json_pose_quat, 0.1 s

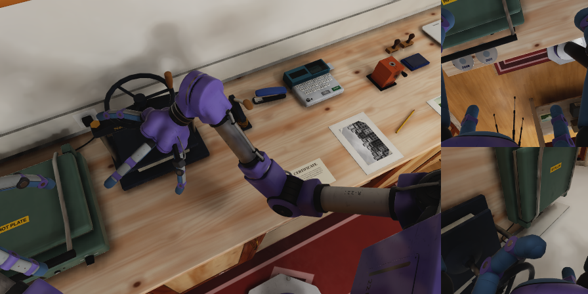R 720 -96 292, 49 52 -71, 86 -14 49, 195, tips 0 -142 158, 140 0 161, 0 140 161, 26 0 113. L 766 198 447, 2 -9 -100, -13 -99 9, 195, tips 0 110 179, 110 0 179, 0 -110 179, -110 0 179. Camera 348 126 979, 24 -45 -86, -88 -48 0
{"right": {"position": [0.720, -0.096, 0.292], "rotation": [0.011, -0.650, -0.656, -0.384], "gripper": 0.195, "thumb": [0.000, -0.142, 0.158], "index": [0.140, 0.000, 0.161], "middle": [0.000, 0.140, 0.161], "ring": [0.026, 0.000, 0.113]}, "left": {"position": [0.766, 0.198, 0.447], "rotation": [0.044, 0.997, -0.064, 0.011], "gripper": 0.195, "thumb": [0.000, 0.110, 0.179], "index": [0.110, 0.000, 0.179], "middle": [0.000, -0.110, 0.179], "ring": [-0.110, 0.000, 0.179]}}

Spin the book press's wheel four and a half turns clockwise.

{"right": {"position": [0.753, -0.109, 0.334], "rotation": [-0.034, -0.634, -0.666, -0.391], "ring": [0.025, 0.000, 0.113]}, "left": {"position": [0.767, 0.204, 0.447], "rotation": [0.041, 0.997, -0.060, 0.011]}}
